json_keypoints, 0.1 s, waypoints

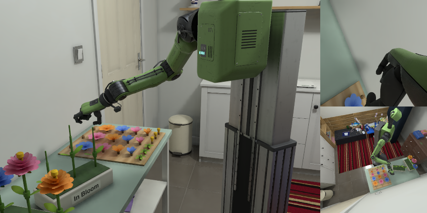R 447 -474 177, 12 -41 -90, 97 -17 20, 28, tips 16 17 106, 16 77 108, 6 43 75, -10 40 66. Base. Camera 668 761 643, -41 -86 -30, -90 43 -1
{"arm": {"points": [433.0, -424.9, 285.1, 423.8, -470.4, 171.9, 469.8, -478.3, 181.4], "thumb": [16.0, 17.4, 106.4], "index": [16.0, 76.8, 107.5], "middle": [6.0, 43.3, 74.6], "ring": [-10.2, 40.1, 65.5]}, "base": [0.0, 0.0, 0.000]}

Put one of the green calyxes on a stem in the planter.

{"arm": {"points": [366.1, -400.9, 231.2, 354.8, -436.9, 114.8, 402.0, -438.2, 120.4], "thumb": [15.8, 17.9, 106.0], "index": [16.1, 76.3, 108.0], "middle": [5.7, 43.6, 73.1], "ring": [-10.2, 40.0, 65.6]}, "base": [-0.1, 0.0, 0.000]}
